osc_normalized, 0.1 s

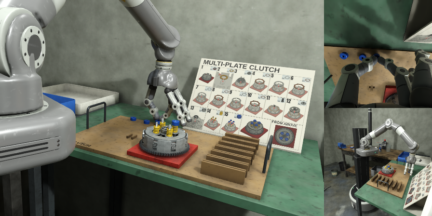R 649 237 53, 0 1 -100, 40 -91 0, 0, tips 0 -14 176, 30 106 171, 0 8 178, -30 106 171. Camera -69 -545 360, 66 71 -25, 74 -66 7

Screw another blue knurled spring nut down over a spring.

[-0.037, -0.030, 0.125, -0.001, 0.000, 0.159, 1.00, 0.000, 0.000, 0.000, 0.000, -0.007, 0.000, 0.000, 0.000, 0.000, 0.000, -0.007, 0.000]
